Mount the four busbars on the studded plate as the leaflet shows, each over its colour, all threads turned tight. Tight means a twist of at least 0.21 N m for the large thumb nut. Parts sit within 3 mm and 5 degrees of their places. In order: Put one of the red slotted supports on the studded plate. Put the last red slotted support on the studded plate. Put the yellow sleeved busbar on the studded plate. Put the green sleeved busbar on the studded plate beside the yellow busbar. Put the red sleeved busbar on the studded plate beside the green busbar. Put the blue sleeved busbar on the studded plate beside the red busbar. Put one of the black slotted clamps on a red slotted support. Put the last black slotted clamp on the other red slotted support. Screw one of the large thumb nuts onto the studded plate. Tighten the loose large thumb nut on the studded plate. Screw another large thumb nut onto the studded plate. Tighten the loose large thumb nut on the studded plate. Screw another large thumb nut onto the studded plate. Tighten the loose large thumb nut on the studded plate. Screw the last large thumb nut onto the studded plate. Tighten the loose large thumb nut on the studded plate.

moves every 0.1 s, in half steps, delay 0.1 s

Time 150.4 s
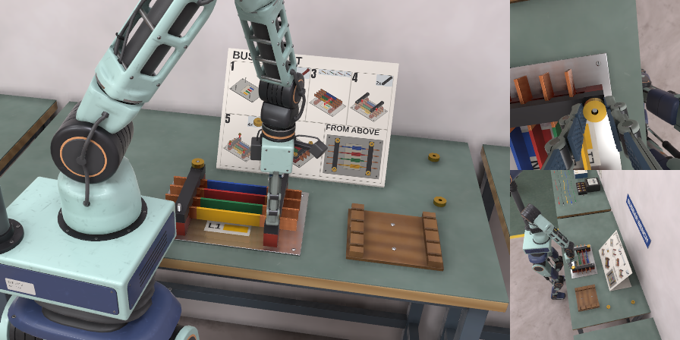C534 R514696501499600500473500404028e486553462

R500502500499616502500
R500502500497616500500e485494529
R500502500497616500500
R501502498499616502500
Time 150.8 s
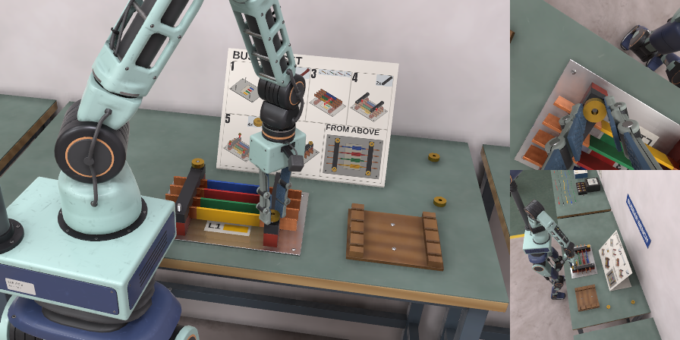C534 R514696501500600500409500458028e482551468

R501502498499618502500
R501502498499616502500
R501502498499614502500
R501502498499616502500
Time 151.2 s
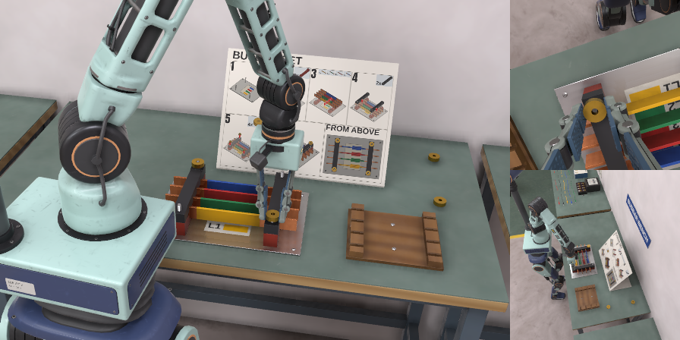C534 R514696502500600501409500542028e478551474

R501502498499616502500
R501502498500616500500
R501502498500616500500
R501502498500616500500
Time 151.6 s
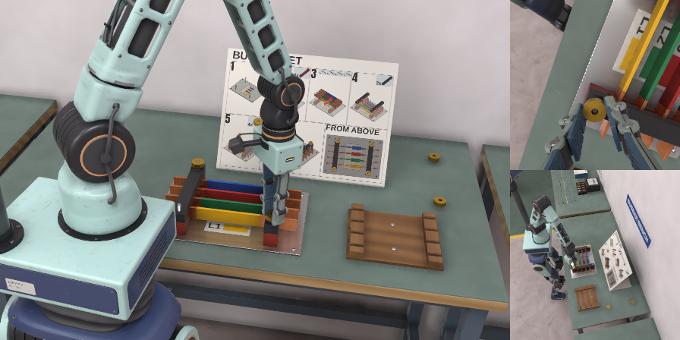C534 R514696502500600500473500596028e475550480

R501502498500614500500
R502502497500616500500
R502502497500616500500e490502522
R502502497500616500500
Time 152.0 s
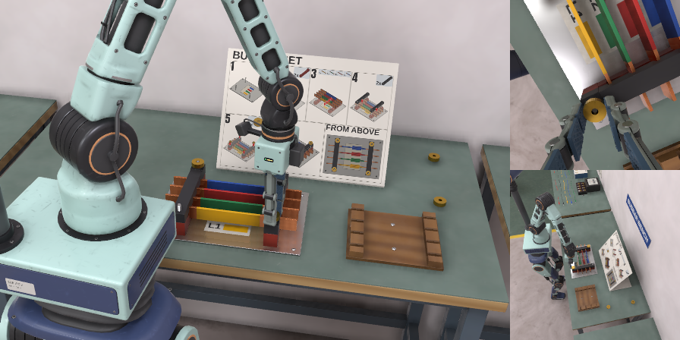C534 R514696502500600500556500583028e471551486

R502502497500614500500
R504502498498616499500
R504502498498616499500
R505502496498616499500
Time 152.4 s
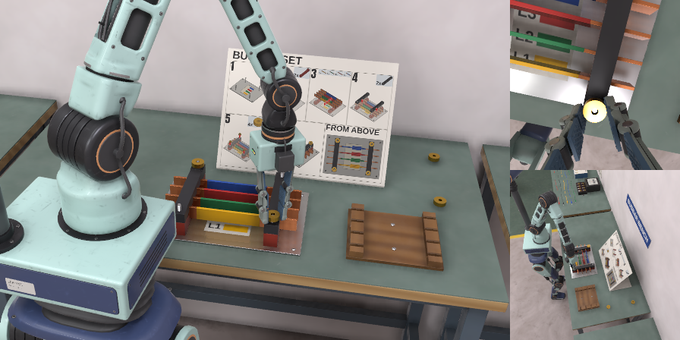C534 R514696502500600500599500511028e468552492

R503502495498614499500
R503502495498616499500
R503502495498612499500e483512535
R503502495498590499500
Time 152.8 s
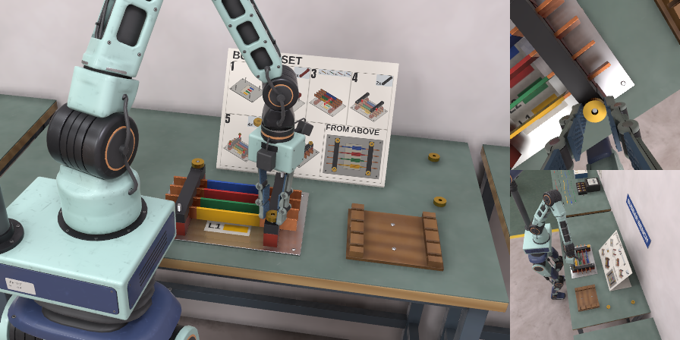C534 R514696502500600500573500432028e464554500

R505502493498568499512
R505502493498538499500
hold
hold
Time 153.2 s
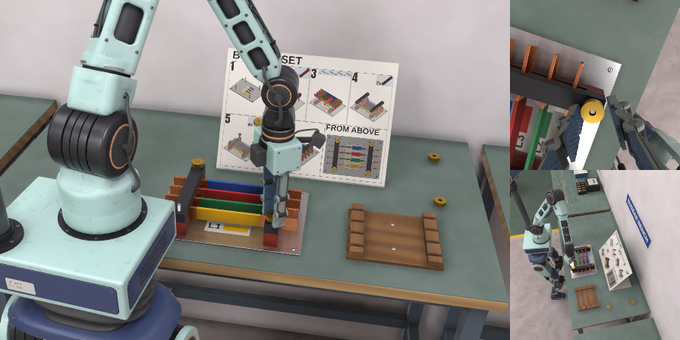C534 R514696501500600500540500408040e462555503

hold
hold
hold
R500500500499452502500
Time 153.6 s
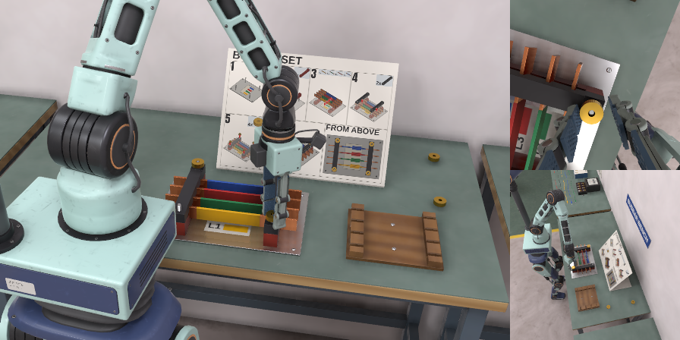C534 R514696501500600499540499408040e462555503

R499500502499404502500
R500500503500386500500
R500500500502386501500
R500498500502384501500
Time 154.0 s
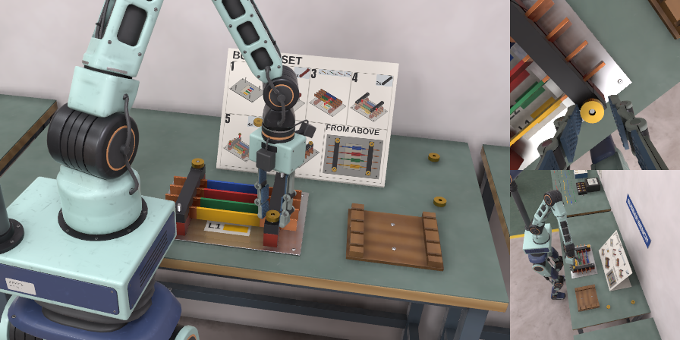C534 R514696501500600499593499463040e466553496

R502498501500386500500
R499498502500386500500
R499500502500384500500
R500500500500384500500
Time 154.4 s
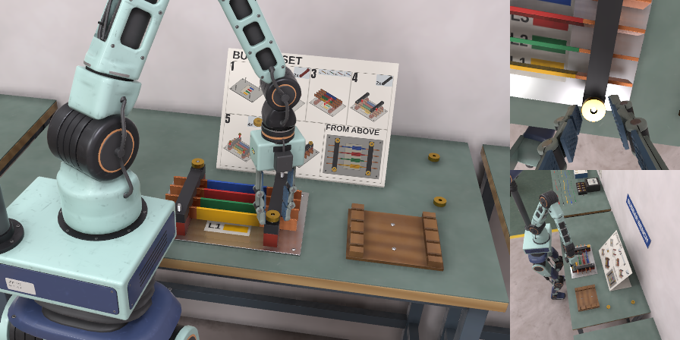C534 R514696501501600500588499547040e470551489

R500500500500386500500
R499500502500386500500
R499500502500384500500
R500500500499386502500
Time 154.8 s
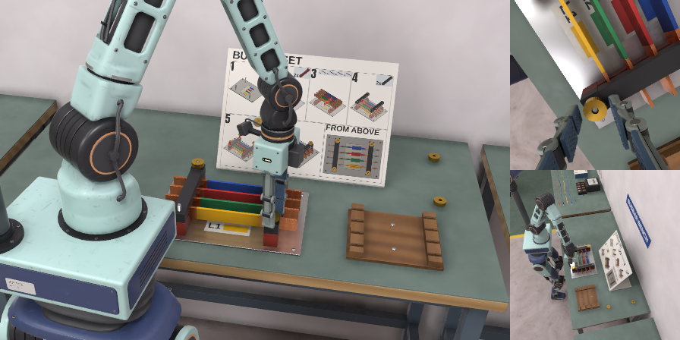C534 R514696501501600500521499598040e473550483

R500500500499386502500
R500500500502386501500e521500463
R500500500502386501500
R500500500500388500500
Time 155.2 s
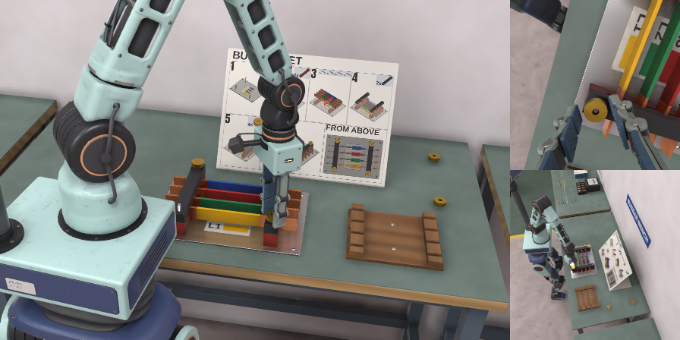C534 R514696501500600501440499580040e477551477

R499500502500386500500
R499500502500386500500
R500500500500386500500
R500500500500384500500
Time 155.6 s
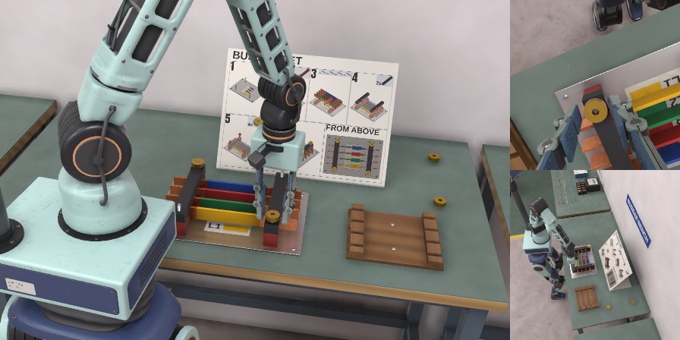C534 R514696501500600500400500506040e480551471

R500500500502386501500
R498500499502388501500
R500500500501388498500
R499500502501386498500
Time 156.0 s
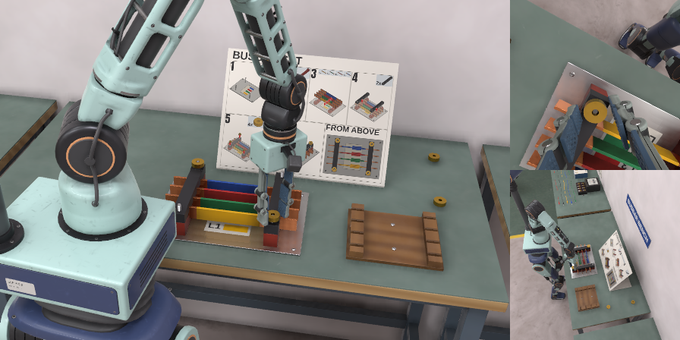C534 R514696501500600500430500429040e484552465

R499500502500384500500
R500500500500384500500e525512461
R500500500501386498500
R498500499500386500500
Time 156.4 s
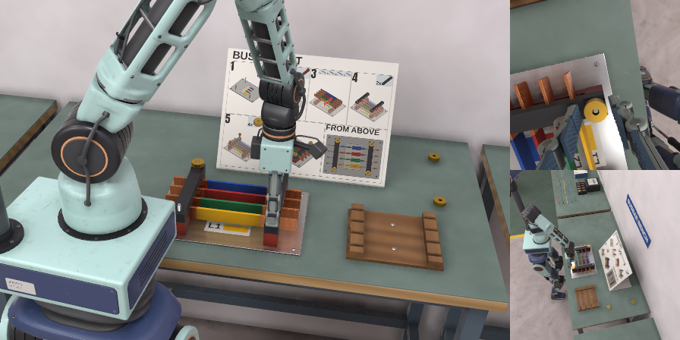C534 R514696501500600499509499400040e489555458

R499500502500390500500
R502500501502410501500
R500500500502434501476
R500500500501464498500
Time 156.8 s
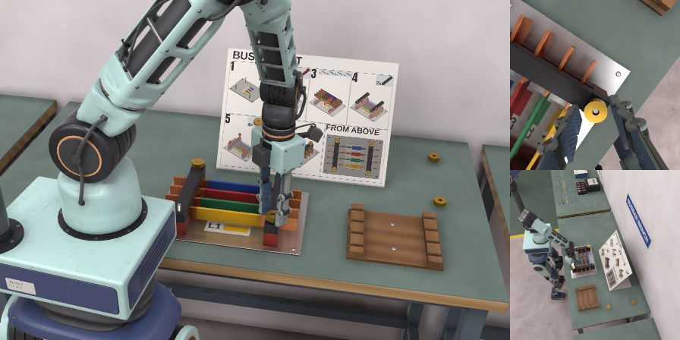C534 R514696501500600499570500429038e493558451

hold
hold
hold
hold
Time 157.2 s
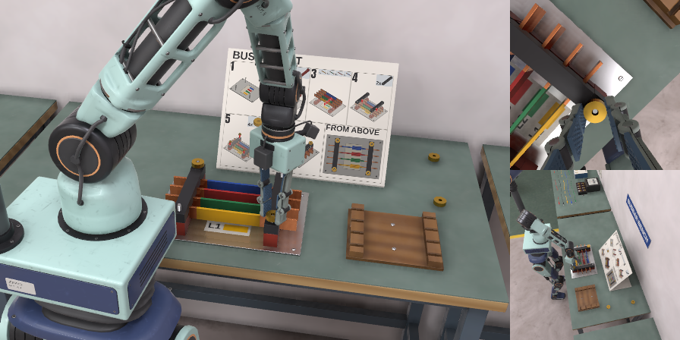C534 R514696501501600499574499432028e493558451

hold
hold
R500500500499548502500
R500500500499596502500
R498502499499614502500
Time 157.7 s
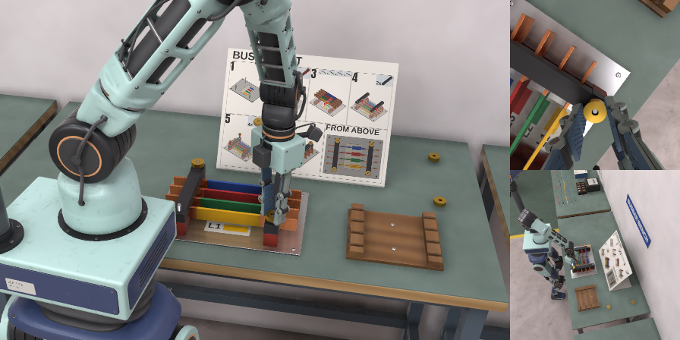C534 R514696501500600499546499411028e491556454

R498502499500614500500
R500502500500616500500
R499502502499614502500
R499502502499612502500
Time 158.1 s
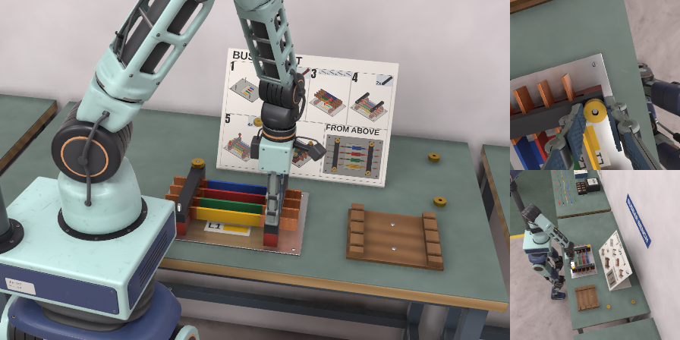C534 R514696501500600500462500408028e486553462

R499502502499614502500
R500502500499614502500
R500502500499614502500
R500502500499614502500e487498525
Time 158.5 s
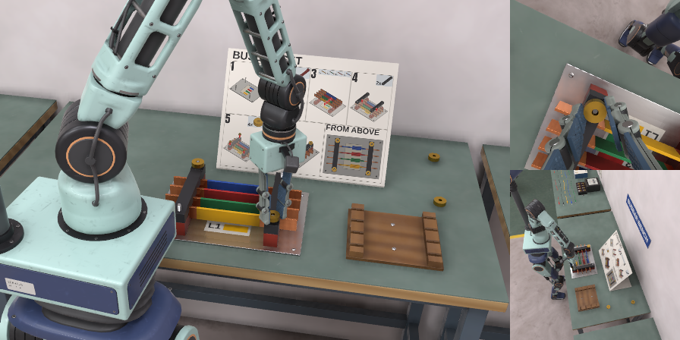C534 R514696501500600501405500468028e482551469

R500502500499616502500
R502502501499616502500
R502502501499614502500
R502502501499614502500
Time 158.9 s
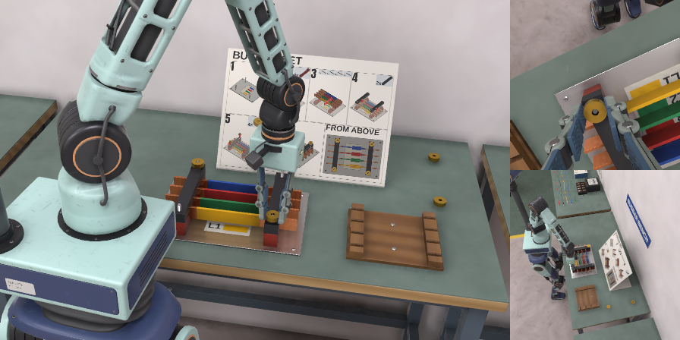C534 R514696501500600500414500551028e478550474

R503502500499616502500
R503502500500614500500
R503502500500616500500
R504502498500616500500
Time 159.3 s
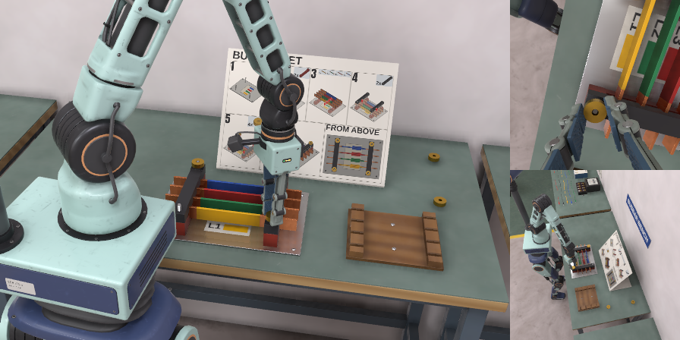C534 R514696502500600500484500599028e475550481

R504502498500614500500e491502520
R504502498500616500500
R505502496500614500500
R505502496498616499500
